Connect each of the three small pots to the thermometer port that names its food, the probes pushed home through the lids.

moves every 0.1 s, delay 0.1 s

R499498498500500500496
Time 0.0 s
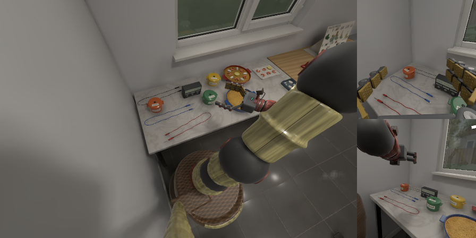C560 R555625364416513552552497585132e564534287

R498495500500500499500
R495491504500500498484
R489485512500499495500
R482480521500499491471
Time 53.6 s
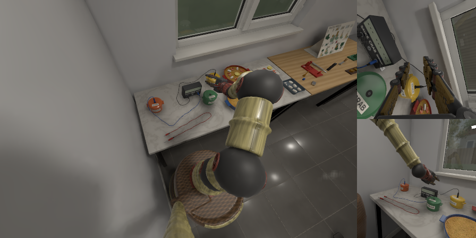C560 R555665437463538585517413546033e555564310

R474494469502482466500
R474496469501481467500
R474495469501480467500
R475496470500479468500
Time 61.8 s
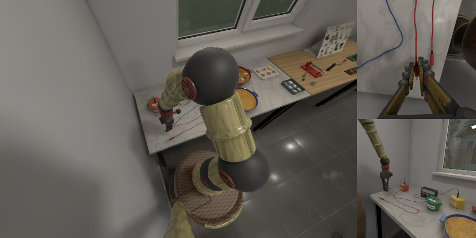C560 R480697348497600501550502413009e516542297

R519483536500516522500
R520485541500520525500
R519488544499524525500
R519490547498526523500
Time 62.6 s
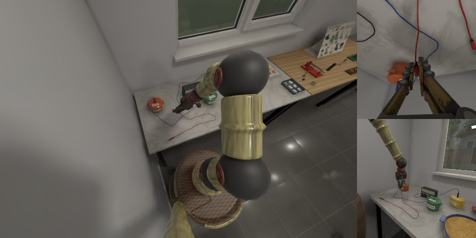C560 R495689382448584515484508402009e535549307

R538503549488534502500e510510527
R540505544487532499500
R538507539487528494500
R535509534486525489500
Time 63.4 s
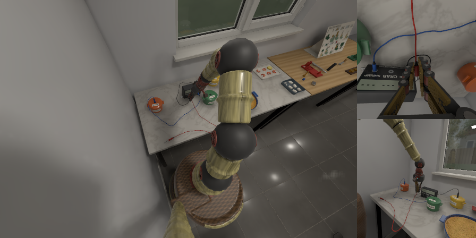C560 R525696416476596515417488445009e539555331

R523526521490513485500
R516525516493509489500
R508519508497505493500
R503510503
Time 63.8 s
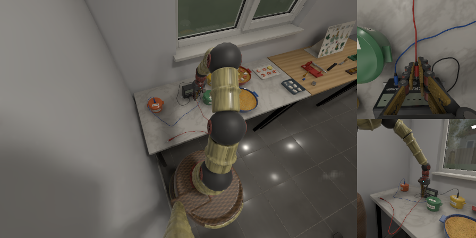C560 R535706424497600501407498463009e537566344

R500503500
hold
hold
hold
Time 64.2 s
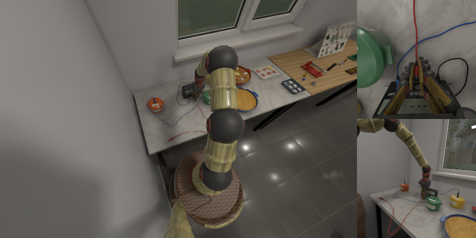C560 R536710425500600501406500465009e537569347

hold
hold
R498497498
hold
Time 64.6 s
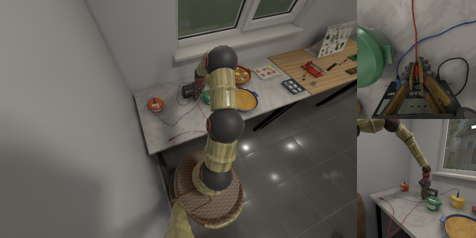C560 R536710426500600501406500465009e537569347

R498497498
hold
hold
R498498504
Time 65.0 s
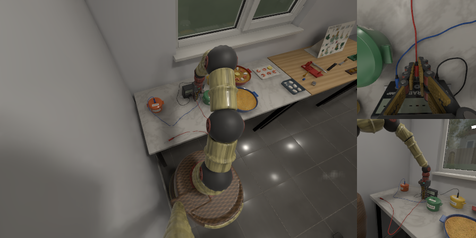C560 R535709425500600501406500465009e537569347

R496498508
R495498510499500500500
R496499509
R497500507
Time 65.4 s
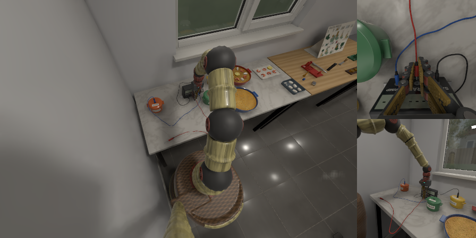C560 R534709428500600500406500465009e536570349

R498501504501500500500
R498499502
R498498502
hold
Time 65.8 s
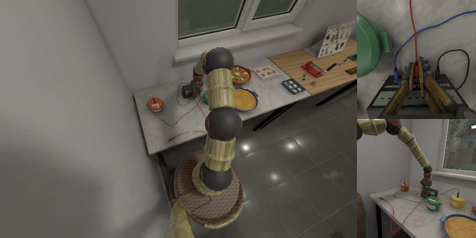C560 R533710431500600501407500465009e536572350

R499499501
hold
hold
R499498502
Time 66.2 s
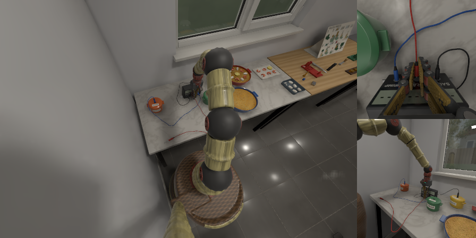C560 R533710432500600500407500464009e535573351

R498498503501500500500
R498498506502500500500
R497497507
R497496507502500501500
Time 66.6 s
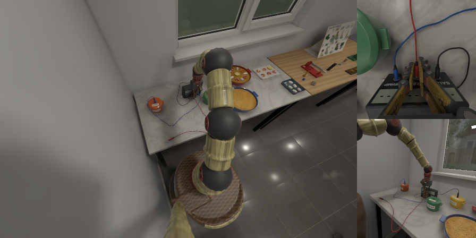C560 R533710433500600501407500464009e535573351

R497496509
R497495511503500501500
R496495512504500500500
R497494512
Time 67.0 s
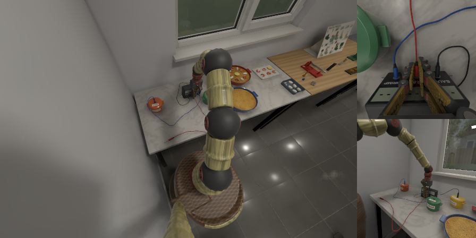C560 R532710434499600500407499464009e535574353

R497494511
R497494511505500501500
hold
hold
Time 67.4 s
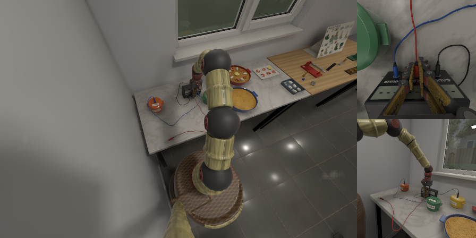C560 R532710435500600501407500464009e534575354

R498496505502500501500
R500498500500500500521
R500498498500500500500
hold
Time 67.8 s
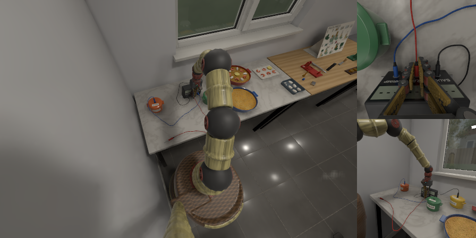C560 R532710435500600500407500464009e535575353

hold
hold
hold
hold
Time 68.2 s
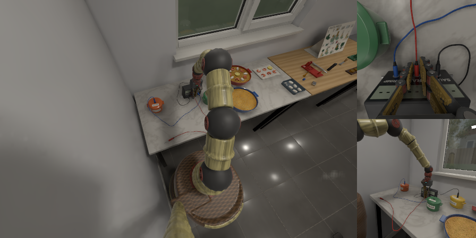C560 R532710434500600500407500464021e535574351

hold
hold
R500495498
R500490497
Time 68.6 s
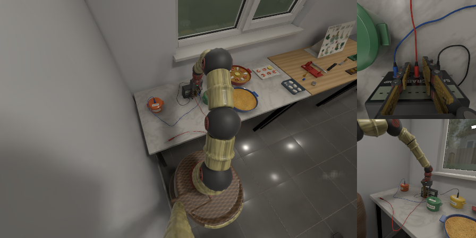C560 R532710433500600501407500464030e535574351

R499480494
R498472489501499502500
R493467480504495505500
R489467471507491509503
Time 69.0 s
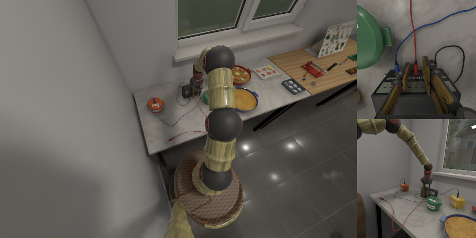C560 R532704431499600501407499463030e536568347

R483471464510488513500
R480478460512485517504
R479485461513483518500
R480489463514483517503
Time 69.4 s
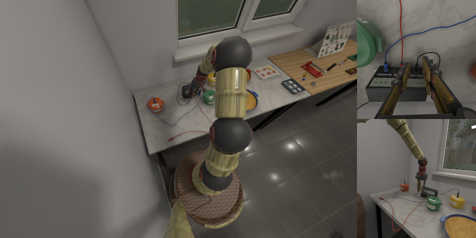C560 R526692418481597513415490448031e539554331

R480491462513481514500
R479492459513479511500
R475493454512475507500
R473495448511472503504
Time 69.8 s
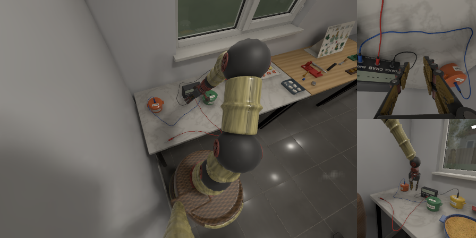C560 R518688403457587523435488425034e542549317

R471496443511470499500
R471497441511468497500
R471499440510468495500
R472502441508468492500
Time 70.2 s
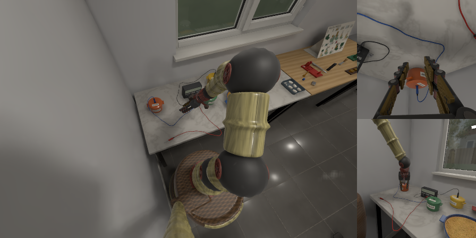C560 R506687381449584518470502404038e539547304

R473505444506470486500
R476506448504472481500
R478508452501476477500
R481510456500479476500
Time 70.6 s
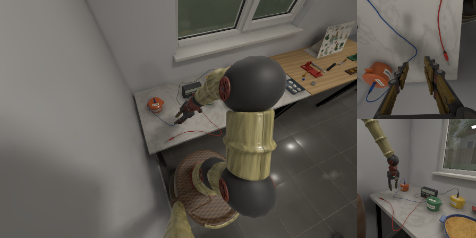C560 R495689359460592507514513402038e533542292

R482514461500482477500
R484517465500485480500
R488519471499489486500
R492518478499493492500
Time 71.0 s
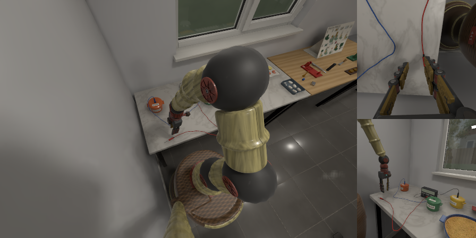C560 R488695342492600501542504409038e522538292

R496514487499497496500
R498508493500499499500
R500503496
hold
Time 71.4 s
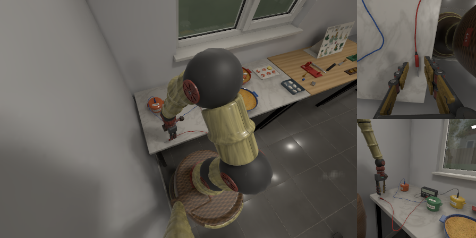C560 R485702335500600500548500412038e515541295

hold
hold
hold
hold
R502499500
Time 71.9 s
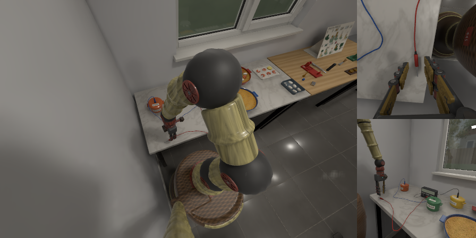C560 R485702335500600500548500412038e515541295

R503499501
R503499500
hold
hold
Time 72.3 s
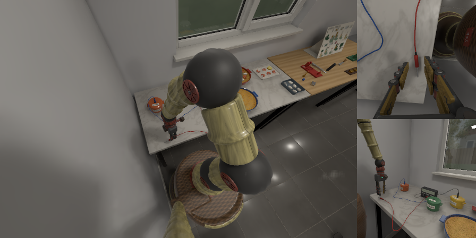C560 R486702335500600500548500412038e515541295

hold
R501504500500499500486
R501510500
R501520500500498500500
R501525500500497500500
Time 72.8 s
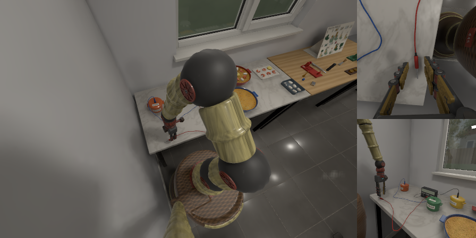C560 R485705335500600500549500413038e514542297

R502525500
R502519500
R502511499
R501505499
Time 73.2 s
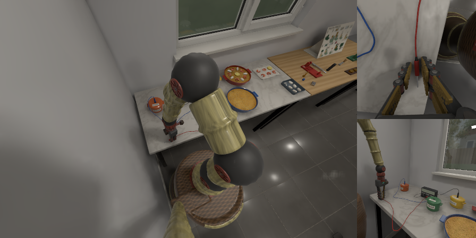C560 R486716335500600499551499414024e509549304

R501501499
R501501499500499500500
hold
R501501499500500500490
